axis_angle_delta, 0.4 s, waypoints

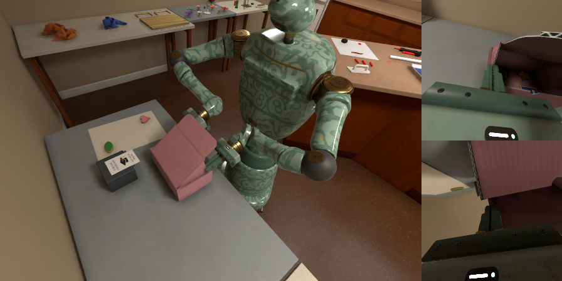R 530 -107 121, 94 0 -33, 0 100 -1, 2. L 533 110 119, 94 -3 -34, -4 -100 -2, 2. Base. Camera 835 439 755, -46 -50 -73, -79 61 8

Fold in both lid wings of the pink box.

right position: 1.0 -0.5 2.7; rotation: -0.09 1.00 0.01 13.8; gripper: 0.0
left position: 1.3 0.5 3.0; rotation: 0.00 1.00 0.05 13.0; gripper: 0.0
base: 0.0 0.0 0.0
